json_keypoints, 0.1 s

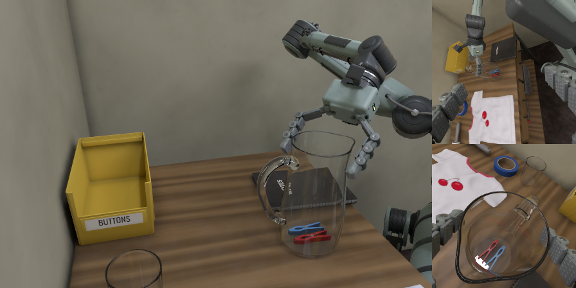R 454 -344 177, 76 -18 -62, -23 -97 0, 116. L 342 26 411, -20 -75 -63, -73 54 -41, 116. Camera 1000 -213 476, -77 -46 -44, -51 86 0
{"right": {"points": [362.2, -321.6, 251.2, 469.6, -277.5, 176.8, 438.1, -409.8, 177.1]}, "left": {"points": [366.6, 116.3, 486.2, 292.5, 63.1, 382.8, 391.7, -10.9, 439.2]}}

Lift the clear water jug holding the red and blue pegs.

{"right": {"points": [373.7, -324.3, 237.6, 481.4, -280.3, 163.7, 450.0, -412.6, 164.2]}, "left": {"points": [366.6, 116.4, 486.2, 292.4, 63.3, 382.9, 391.5, -10.8, 439.2]}}
